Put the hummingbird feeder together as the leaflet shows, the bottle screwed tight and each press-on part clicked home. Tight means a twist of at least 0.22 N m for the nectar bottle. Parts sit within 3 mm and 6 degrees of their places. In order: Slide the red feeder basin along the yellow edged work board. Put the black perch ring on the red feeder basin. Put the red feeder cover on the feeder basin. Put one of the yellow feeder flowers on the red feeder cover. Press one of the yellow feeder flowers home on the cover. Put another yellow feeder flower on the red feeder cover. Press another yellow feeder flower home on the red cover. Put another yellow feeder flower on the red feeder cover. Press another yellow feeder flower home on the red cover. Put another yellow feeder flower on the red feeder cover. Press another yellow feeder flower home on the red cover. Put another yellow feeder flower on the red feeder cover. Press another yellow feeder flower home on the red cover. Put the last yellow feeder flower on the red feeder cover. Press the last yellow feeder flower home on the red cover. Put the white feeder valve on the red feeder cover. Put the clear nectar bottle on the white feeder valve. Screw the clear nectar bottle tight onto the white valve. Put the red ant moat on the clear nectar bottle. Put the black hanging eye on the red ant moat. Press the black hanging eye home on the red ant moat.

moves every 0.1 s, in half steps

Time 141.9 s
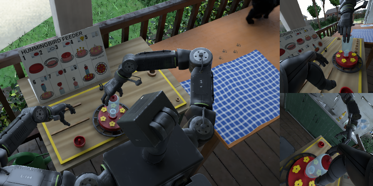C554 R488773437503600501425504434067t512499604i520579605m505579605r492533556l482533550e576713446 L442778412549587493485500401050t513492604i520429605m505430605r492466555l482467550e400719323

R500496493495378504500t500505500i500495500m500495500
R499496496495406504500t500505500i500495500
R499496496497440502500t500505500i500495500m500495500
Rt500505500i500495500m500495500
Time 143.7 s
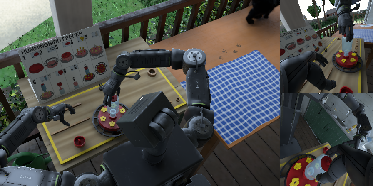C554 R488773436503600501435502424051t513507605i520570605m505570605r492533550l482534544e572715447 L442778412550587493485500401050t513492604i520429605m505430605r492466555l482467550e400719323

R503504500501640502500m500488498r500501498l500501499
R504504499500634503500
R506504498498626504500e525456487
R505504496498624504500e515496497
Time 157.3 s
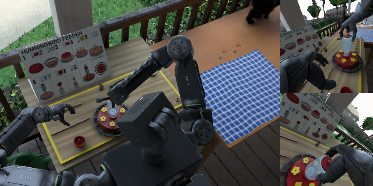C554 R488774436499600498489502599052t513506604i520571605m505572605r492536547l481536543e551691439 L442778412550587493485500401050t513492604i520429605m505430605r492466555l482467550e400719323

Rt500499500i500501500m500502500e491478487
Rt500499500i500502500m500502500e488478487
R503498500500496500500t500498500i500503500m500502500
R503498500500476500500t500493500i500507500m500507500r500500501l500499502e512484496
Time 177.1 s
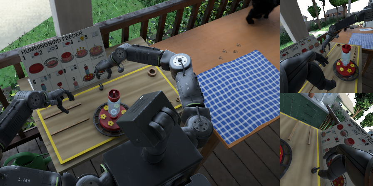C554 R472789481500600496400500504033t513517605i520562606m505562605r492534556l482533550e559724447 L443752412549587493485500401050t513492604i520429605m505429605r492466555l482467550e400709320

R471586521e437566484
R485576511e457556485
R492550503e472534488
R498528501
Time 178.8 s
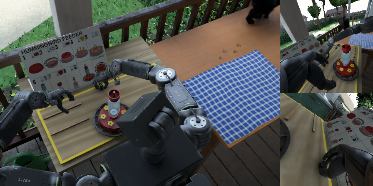C554 R469814484500600500400500503022t513522605i520556606m505557606r492534556l482533550e546742442 L444752412549587493485500401050t513492604i520429605m505429605r492466555l482467550e400710320

Rt500504500i500494500m500494500
Rt500504500i500494500m500494500
Rt500499500i500498500m500494500
Rt500503499i499497499m500499499
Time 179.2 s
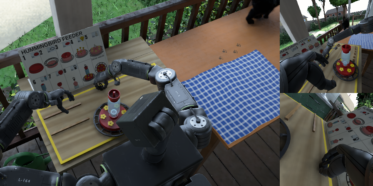C554 R469814484500600500400500503017t513522605i520552606m505552606r492534556l482533550e546743442 L444752412549587493485500401050t513492604i520429605m505429605r492466555l482467550e400710320

Rt501509497i499496498m500498498r500500499l500500499
Rt501514496i499495498m500497497r500500497l501500498
Rt501510498m500497499
Rl501500498
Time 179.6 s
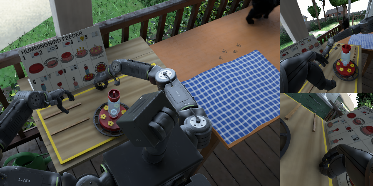C554 R469814484500600500400500503015t513525604i520553605m505553605r492534553l482533548e546743442 L444752412549587493485500401050t513492604i520429605m505429605r492466555l482467550e400710320

Rt500508498m500496499r500500498l501500498
Rr500500498
Rt500509497m500496498r500500498l500500498
Ri499494498r500500498l500500498
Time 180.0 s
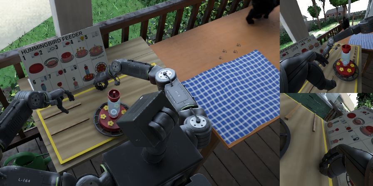C554 R469814484500600500400500503015t513525604i520552605m505552605r492534551l483533546e546743442 L444752412549587493485500401050t513492604i520429605m505429605r492466555l482467550e400710320

Rr500500498
Rr500500498l500500498
Rt501510498r500501498l500501498
hold
Rt501511497
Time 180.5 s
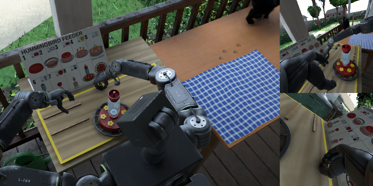C554 R469814484500600500400500503015t513524604i520552605m505552605r492534549l482533544e546743442 L444752412549587493485500401050t513492604i520429605m505429605r492466555l482467550e400710320

R503484498m500496498r499501499l500501499
R503458498m500495498
R504424495t501511497i499493498e521448519
R506394488r500501499e535426524
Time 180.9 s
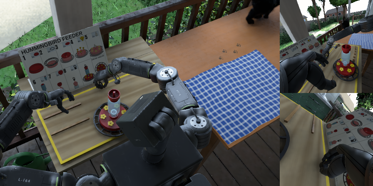C554 R469810484500600500400500503015t513525604i520552605m505552605r491535548l482535543e548739443 L443752412550587493485500401050t513492604i520429605m505429605r492466555l482467550e400710320

R511372477e548408525
R519362461e557398523
R526362444
R533368424
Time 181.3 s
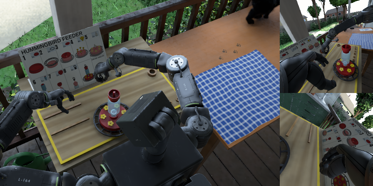C554 R471790479500600501400500503015t513525604i520552605m505552605r492536547l482535543e557724447 L444752412550587493485500401050t513492604i520429605m505429605r492466555l482467550e400710320

R540376409
R544384398
R547390391e571410485
R547394389e566412479
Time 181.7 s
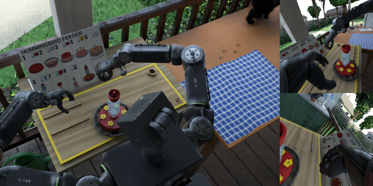C554 R477772465499600501400499503015t513525604i520552605m505552605r492536547l482535543e570709446 L444752412550587493485500401050t513492604i520429605m505429605r492466555l482467550e400710320

R547394389
R547396389
R547402389
R546414390
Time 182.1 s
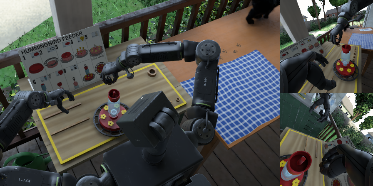C554 R484756449499600501400499503015t513525604i520552605m505552605r492536547l482535543e580697442 L444752412550587493485500401050t513492604i520429605m505429605r492466555l482467550e400710320

R540446406e539460476
R528490433499498498500
R516518461
R509522481
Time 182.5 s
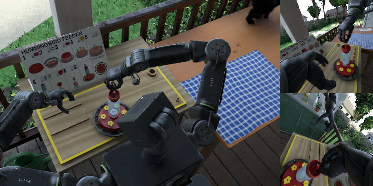C554 R488750438499600501400499503015t513525604i520552605m505552605r492536547l482535543e585692439 L444751412549587493485500401050t513492604i520429605m505429605r492466555l482467550e400709320

R504514492
hold
hold
hold
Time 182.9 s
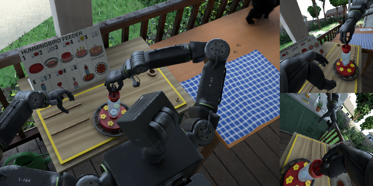C554 R489753436500600500400500503015t513525604i520552605m505552605r492536547l482535543e585693439 L444752412549587493485500401050t513492604i520429605m505429605r492466555l482467550e400709320

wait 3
R500500500
hold
R500500500
hold
hold
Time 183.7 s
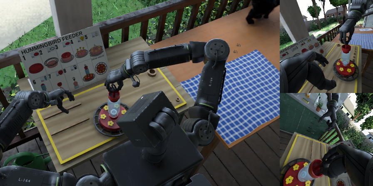C554 R489753436500600500400500503015t513525604i520552605m505552605r492536547l482535543e585693439 L444752412549587493485500401050t513492604i520429605m505429605r492466555l482467550e400709320

hold
R503504498497500502500
R504508499494500505500
R504512499494500505500
R503514500495500504500t502512497
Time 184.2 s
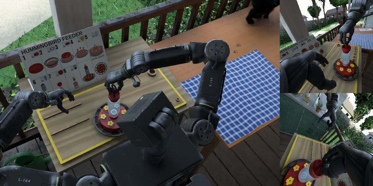C554 R489754436498600498400499503015t513525604i520552605m505552605r492536547l482535543e586694440 L444752412549587493485500401050t513492604i520429605m505429605r492466555l482467550e400709320

R502516499497500502500
R500518497
hold
hold
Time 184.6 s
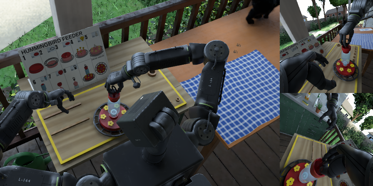C554 R489757436498600497400498503015t514525604i520552605m505552605r492536547l482535543e586696440 L444752412549587493485500401050t513492604i520429605m505429605r492466555l482467550e400709320

hold
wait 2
R502502499t500506498i499496499m500498499
R502504499t500499500i500499500m500499500
Ri500501500m500501500
